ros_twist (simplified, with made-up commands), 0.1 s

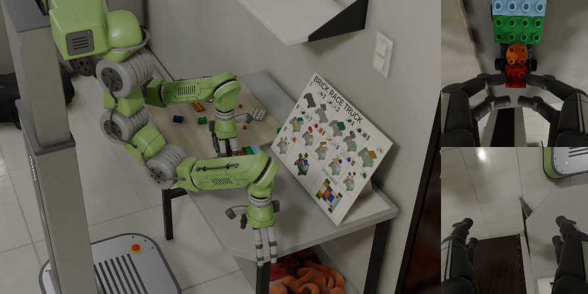R 311 -529 101, 0 0 -100, 14 99 0, 126, tips 18 -74 147, 18 74 147, -18 74 147, -18 -74 147. L 395 -127 85, 0 0 -100, -15 -99 0, 25, tips 19 22 130, 18 -19 131, -18 -13 129, -18 13 129. Base. Camera -322 -1700 1439, 32 72 -61, 91 -41 0

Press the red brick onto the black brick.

right_twist: {linear: {x: 0.000, y: 0.000, z: 0.000}, angular: {x: 0.00, y: 0.00, z: 0.00}}
right_gripper: {position: 0.126}
right_thumb: {thumb_x: 0.000, thumb_y: 0.000, thumb_z: 0.000}
right_index: {index_x: 0.000, index_y: 0.000, index_z: 0.000}
right_middle: {middle_x: 0.000, middle_y: 0.000, middle_z: 0.000}
right_ring: {ring_x: 0.000, ring_y: 0.000, ring_z: 0.000}
left_twist: {linear: {x: 0.000, y: -0.005, z: -0.019}, angular: {x: 0.00, y: 0.00, z: 0.00}}
left_gripper: {position: 0.010}
left_thumb: {thumb_x: 0.000, thumb_y: 0.000, thumb_z: 0.000}
left_index: {index_x: 0.000, index_y: 0.000, index_z: 0.000}
left_middle: {middle_x: 0.000, middle_y: 0.000, middle_z: 0.000}
left_ring: {ring_x: 0.000, ring_y: 0.000, ring_z: 0.000}
cmd_vel: {linear: {x: 0.000, y: 0.000}, angular: {z: 0.00}}
